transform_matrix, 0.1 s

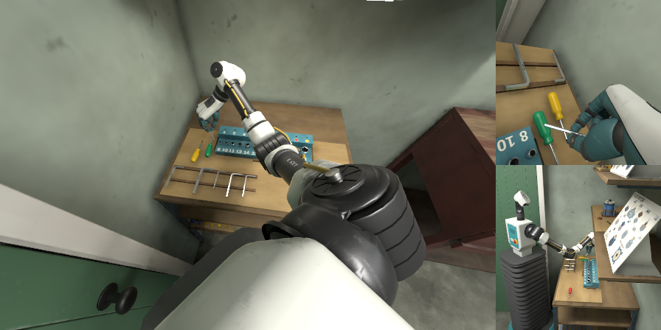R 550 -306 131, 10 7 -99, 21 97 9, 0, tips 16 39 124, 16 55 125, 7 44 68, -10 41 61, -21 40 54. Base. Head -43 55. Camera 45 -53 658, 42 -38 -82, -68 -74 0
matrix: -0.972 0.209 0.102 0.550 0.217 0.974 0.066 -0.306 -0.086 0.086 -0.993 0.131; gripper: 0.000; thumb: 0.016 0.039 0.124; index: 0.016 0.055 0.125; middle: 0.007 0.044 0.068; ring: -0.010 0.041 0.061; little: -0.021 0.040 0.054
base: 0.000 0.000 0.000
head: -0.745 0.966

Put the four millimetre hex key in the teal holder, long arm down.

matrix: -0.972 0.083 0.219 0.557 0.097 0.994 0.054 -0.335 -0.213 0.074 -0.974 0.136; thumb: 0.017 0.043 0.123; index: 0.016 0.051 0.124; middle: 0.007 0.044 0.067; ring: -0.010 0.040 0.061
head: -0.744 0.964
